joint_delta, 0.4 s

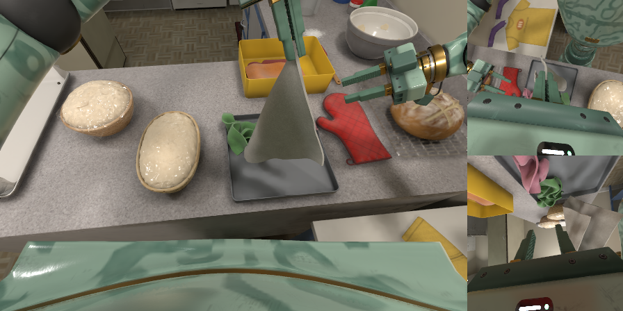R joints 37 57 -23 95 140 -93 -42, 468 -268 226, 14 82 -56, -99 8 -13, 40. L joints 97 2 -69 70 164 -122 123, 381 -87 377, -48 -36 -80, -15 93 -33, 3. Torso joints 429. Base. Head 0 60. Camera 105 0 549, 50 0 -87, 0 -100 0

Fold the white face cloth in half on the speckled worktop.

R506491492481541482503500 L490552501554491584574502 B500500500
